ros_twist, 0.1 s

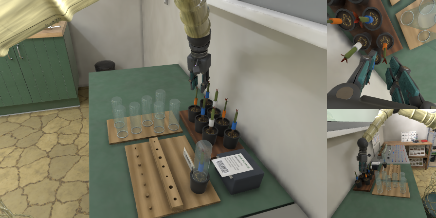R 917 -348 193, 22 2 -98, -11 99 0, 33. Base. Camera 133 -760 644, 66 51 -55, 62 -79 1

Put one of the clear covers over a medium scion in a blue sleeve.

twist: {linear: {x: -0.042, y: 0.022, z: 0.190}, angular: {x: 0.00, y: 0.00, z: 0.00}}
gripper: {position: 0.033}
cmd_vel: {linear: {x: 0.000, y: 0.000}, angular: {z: 0.00}}
